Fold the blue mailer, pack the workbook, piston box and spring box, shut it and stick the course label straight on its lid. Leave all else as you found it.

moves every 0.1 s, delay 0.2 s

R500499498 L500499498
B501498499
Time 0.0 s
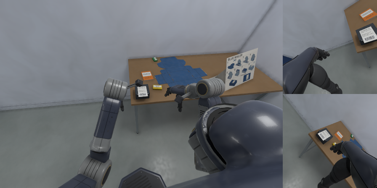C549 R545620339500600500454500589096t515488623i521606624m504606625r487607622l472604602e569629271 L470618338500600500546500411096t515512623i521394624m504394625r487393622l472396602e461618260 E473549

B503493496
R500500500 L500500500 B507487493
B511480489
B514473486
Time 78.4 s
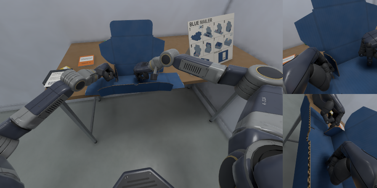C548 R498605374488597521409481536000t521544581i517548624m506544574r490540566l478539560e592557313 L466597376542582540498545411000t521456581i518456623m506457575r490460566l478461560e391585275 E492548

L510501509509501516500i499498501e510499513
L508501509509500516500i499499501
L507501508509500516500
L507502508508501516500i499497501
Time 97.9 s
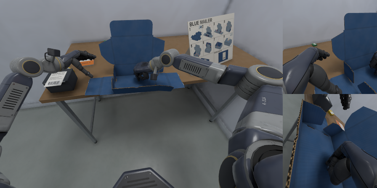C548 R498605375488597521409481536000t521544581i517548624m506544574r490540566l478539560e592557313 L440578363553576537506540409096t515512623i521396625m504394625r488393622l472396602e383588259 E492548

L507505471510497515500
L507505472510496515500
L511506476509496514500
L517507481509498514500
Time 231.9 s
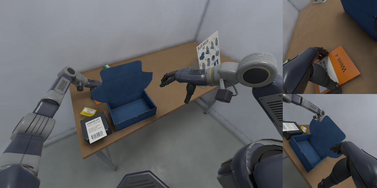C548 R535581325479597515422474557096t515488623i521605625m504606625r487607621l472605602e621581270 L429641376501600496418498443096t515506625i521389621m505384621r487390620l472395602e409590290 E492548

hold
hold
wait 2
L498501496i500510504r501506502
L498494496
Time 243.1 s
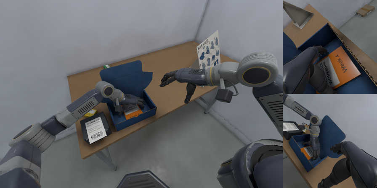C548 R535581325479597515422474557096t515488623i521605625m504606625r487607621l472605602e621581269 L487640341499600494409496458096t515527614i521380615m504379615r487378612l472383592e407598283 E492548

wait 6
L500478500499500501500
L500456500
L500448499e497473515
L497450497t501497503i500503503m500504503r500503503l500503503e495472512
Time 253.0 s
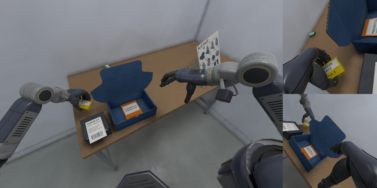C548 R535581325479597515422474557096t515488623i521605625m504606625r487607621l472605602e621581269 L423616339500600500474500403047t515485624i521423625m504423625r488423621l473427610e384594250 E492548

hold
hold
hold
hold
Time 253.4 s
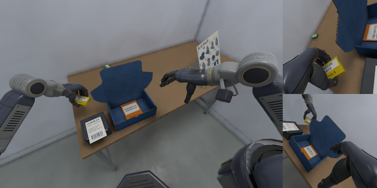C548 R535580325479597515422474557096t515488623i521605625m504606625r487607621l472605602e621581269 L423612339500600500474500403047t515485624i521423625m504423625r488423621l473427610e383593251 E492548

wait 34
L507495479500505500500
L515491458500510500500
L517489450500512500500e497505472
L518490451500513500500e498503474
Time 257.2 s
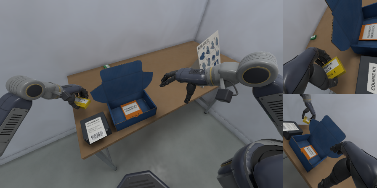C548 R535581325479597515422474557096t515488623i521605625m504606625r487607621l472605602e621581269 L427609328500600500465500406047t515485624i521423625m504423625r488423621l473427610e383594245 E492548

L523491457500514500500e499502482
L530492465500515500500
L537496482501517502500
L543499500502518503500
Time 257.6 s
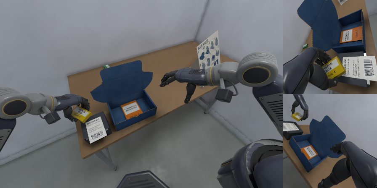C548 R535580325479597515422474557096t515488623i521605625m504606625r487607621l472605602e621581270 L439606311499600502445501416047t515485624i521423625m504423625r488423621l473427610e383596238 E492548

L545501513502517503500
L545503520502515502500e508490548
L545503523503515502500m501506499r499502500e512489548
L545503523504515502500e517490547
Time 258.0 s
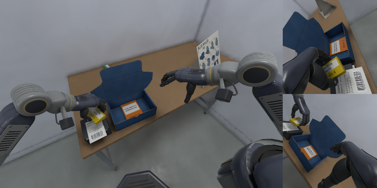C548 R535581325479597515422474557096t515488623i521605625m504606625r487607621l472605602e621581269 L458607318496600505426500433047t515485624i521423625m504423625r487423621l473427610e385592255 E492548

L545503522504515502500
L543506522503515502500
L532516521501512500500
L519527518498507499500
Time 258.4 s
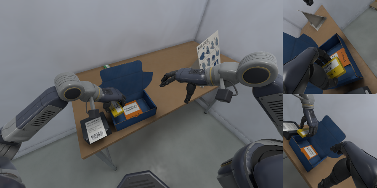C548 R535581325479597515422474557096t515488623i521605625m504606625r487607621l472605602e621581269 L477610329494599510412500452047t515485624i521423625m505423625r487423622l473427610e394588276 E492548

L506535513496503498500
L497539510496501497500e505519491
L494541509495500496500e503518489
L494539508495500497500
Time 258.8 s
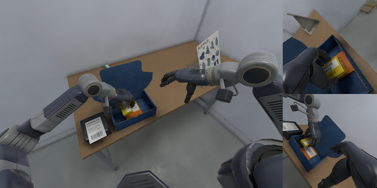C548 R535581325479597515422474557096t515488623i521605625m504606625r487607621l472605602e621581269 L480626335497600504410500456047t515485624i521423625m505423625r487423622l473427610e399595277 E492548

L496529504497500498500
L499517500
L500507499
hold
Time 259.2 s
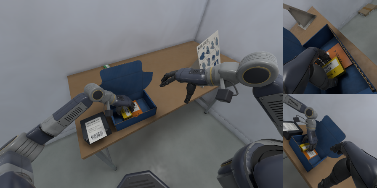C548 R535580325479597515422474557096t515488623i521605625m504606625r487607621l472605602e621581269 L479637336500600500410500456047t515485624i521423625m505423625r487423622l473427610e401601274 E492548

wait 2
Lt499491499i500505500m500504499
Lt500498500i500501500m500501500r500501500
Lt500501500i500499500m500499500r500499500l500499500
Lt500502500i500497500m500497500r500497500l500497500
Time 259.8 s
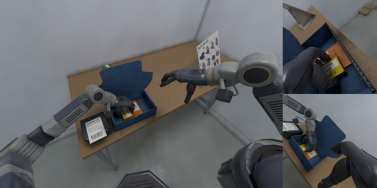C548 R535580325479597515422474557096t515488623i521605625m504606625r487607621l472605602e621581269 L479637336500600500410500456048t515486624i521423625m504423625r487423622l473427610e401601274 E492548

Lt500503500i500496500m500496500r500496500l500496500
Lt500505500i500495500m500494500r500493500l500492500
Li500495500m500494500r500493500l500488500
Lm500496500r501495500
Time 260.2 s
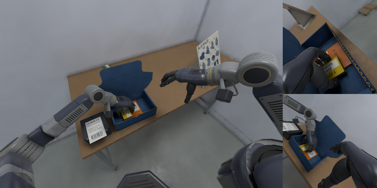C548 R535580325479597515422474557096t515488623i521605625m504606625r487607621l472605602e621581269 L479637336500600500410500456054t515488624i521419625m504420625r487420622l473424610e401601274 E492548

Lt500501500r501498500
hold
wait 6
R515504510502500497500t500508502i500497501m500497500r500496500l500498501 L499478499
R531509521504500493500t500517502i500488501m500488500r500488500l500491505 L499456499e494478513
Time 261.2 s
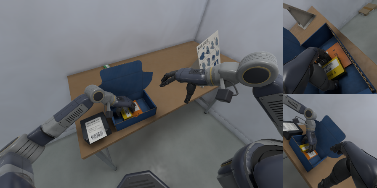C548 R535580325479597515422474557096t515488623i521605625m504606625r487607621l472605602e621581269 L479637336500600500410500456062t515492624i521415625m504415625r487414622l473413610e401601274 E492548

R537511525504499492500m500488500r500488500 L500449498e494473515
R537511524504499492500i500490500m500488500r500488500l500493503 L497450496500499500500t500503500i500496500m500496500r500496500l500496499e494476512
R536511524504500492500t500501499i500498499m500495500r500495500l500496502 L488454491501496498500t500512500i500488500m500488500r500488500l500490496e488484499
R536511525504500492500t500500499i500497499m500495500r500496500l500496502 L478458485503492496500t500519499i500485501m500481500r500482500l500486494e482489486
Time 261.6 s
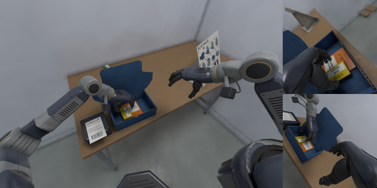C548 R548585335488597519419479555076t515504625i521593626m504595625r487595621l472597606e621584266 L479620336500600500410500456062t515492624i521415625m504415625r487414622l473412610e398591279 E492548

R535510524504499492500t500503500i500499500m500499500r500498500 L469464479504489495500t500516499i500484499m500483500
R535510524505499492500t500511500i500495500m500497500 L465470476504488495500t500509498r500492500
R536511524505500492500t500500501i500499500m500499500e500498501 L464473475504487495500t500503499r500496500l499495497
R536511525504500492500t500497500e501496502 L464473475504487494500
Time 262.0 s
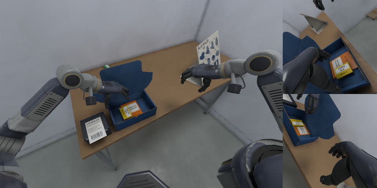C548 R567590348500596526416486553067t515508625i521589625m504590625r487590621l472591608e621584265 L467600328506600507419509443096t515511623i521396625m504394626r487396622l473398604e389589268 E492548

R536511525504500492500e500497505 L464473475504487494500
R536511525505500492500e499499506 L464473475504487495500
R536511525505500492500e499499506 L464473475504488495500
R536511524504499492500 L466475477504489495500
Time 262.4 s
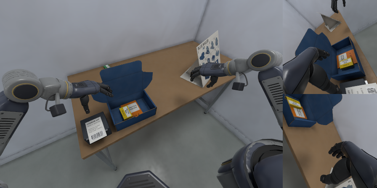C548 R584596360511594532415492552069t515505625i521589625m504589625r487590621l472591608e621583267 L451588317512598516433520428096t515512623i521395624m504393626r487393622l472398603e382592250 E492548

R536511524504499492500 L479485485502493497500
R534510523505500492500 L493495495
R521506514
hold
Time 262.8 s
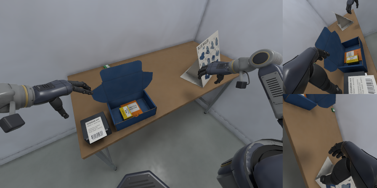C548 R600601372522590538414499551069t515505625i521589625m504589625r487590621l472591608e620583271 L442581311515596522442526423096t515512623i521395624m504393626r487393622l472398603e381593240 E492548

hold
hold
hold
hold
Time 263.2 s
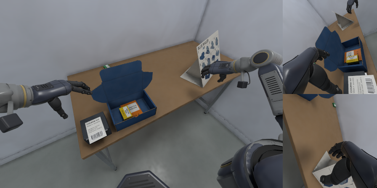C548 R602601373523589539414500551069t515505625i521589625m504589625r487590621l472591608e620583271 L442581311515597521442526423096t515512623i521395624m504393626r487393622l472398603e381593240 E492548

R499500500
R498500500
hold
hold
